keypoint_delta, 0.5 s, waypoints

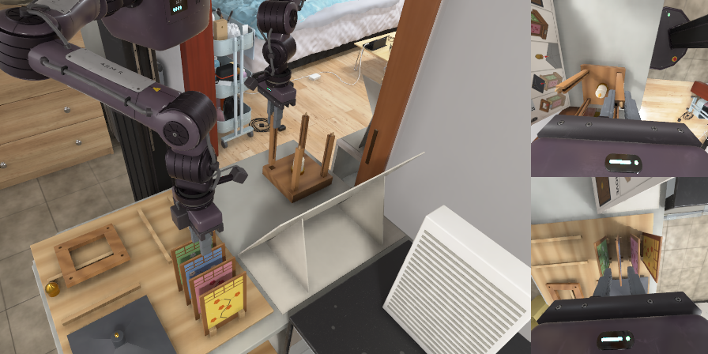R -100 621 487, 1 100 -2, 57 -2 -82, 28. L 52 611 908, 0 100 0, -57 0 82, 16. Base. Camera 814, 3 67 74, 100 -4 0

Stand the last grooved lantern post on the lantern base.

R501500500 L501505500509500488492500512 B500500500
